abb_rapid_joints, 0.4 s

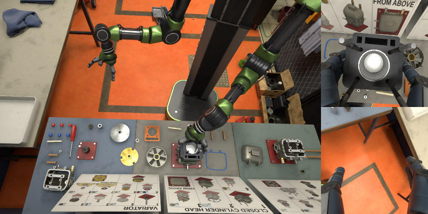R joints 62 6 97 28 -107 32, 362 -613 187, 34 -38 -86, -14 -92 36, 126, tips 0 -75 146, 12 74 147, -12 74 147. L joints -24 16 78 21 -52 113, 632 -17 166, 42 12 -90, 26 -97 -1, 108, tips 0 62 146, 12 -63 147, -12 -63 147. Torso joints 792. Base. Camera 861 -149 1080, -40 -8 -91, -29 96 4
T_ROB_R: MoveAbsJ [62.1,6.2,96.7,27.9,-107.3,31.7], vmax, fine, tool0;
T_ROB_R: g_MoveTo 126.1;
T_ROB_R: Set_thumb [0.0,-74.9,145.6];
T_ROB_R: Set_index [11.5,73.6,146.7];
T_ROB_R: Set_middle [-11.5,73.6,146.7];
T_ROB_L: MoveAbsJ [-24.0,15.7,77.9,20.9,-52.0,112.7], vmax, fine, tool0;
T_ROB_L: g_MoveTo 108.0;
T_ROB_L: Set_thumb [0.0,62.4,146.0];
T_ROB_L: Set_index [11.5,-62.8,146.9];
T_ROB_L: Set_middle [-11.5,-62.7,147.1];
Set_torso [791.7];
Set_base [0.0,0.0,0.0];

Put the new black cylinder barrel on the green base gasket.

T_ROB_R: MoveAbsJ [62.0,6.4,96.5,27.9,-107.3,31.9], vmax, fine, tool0;
T_ROB_L: MoveAbsJ [-24.9,15.5,74.7,18.7,-47.3,114.5], vmax, fine, tool0;
T_ROB_L: g_MoveTo 93.0;
T_ROB_L: Set_thumb [0.0,29.1,147.0];
T_ROB_L: Set_index [11.5,-35.2,148.2];
T_ROB_L: Set_middle [-11.5,-34.1,148.3];
Set_base [0.1,0.0,0.0];
